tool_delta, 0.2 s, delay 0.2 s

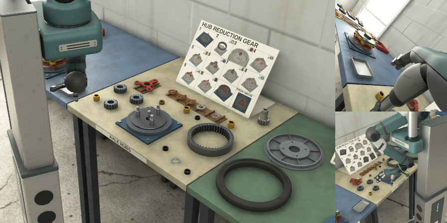R -322 946 1657, -7 88 47, -4 -48 88, 96, tips 15 -12 123, 21 106 124, 4 106 125. Base. Camera 1084, 2 54 84, 100 -3 0

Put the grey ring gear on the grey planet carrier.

R488503499502498504495t500510501i500490501m500489500 B500500500
